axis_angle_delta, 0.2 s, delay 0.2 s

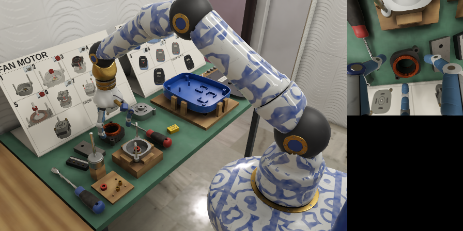R 618 -58 57, 0 0 -100, 79 62 0, 92, tips 0 -54 147, 46 27 147, -47 27 147. Base. Camera 81 585 682, 35 -73 -58, -90 -44 1

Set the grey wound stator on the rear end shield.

position: 0.0 -0.1 -2.8; rotation: -0.07 -1.00 -0.01 0.1; gripper: 7.1; thumb: 0.0 0.7 0.0; index: -0.8 -0.5 -0.1; middle: 0.8 -0.5 0.0
base: 0.0 0.0 0.0
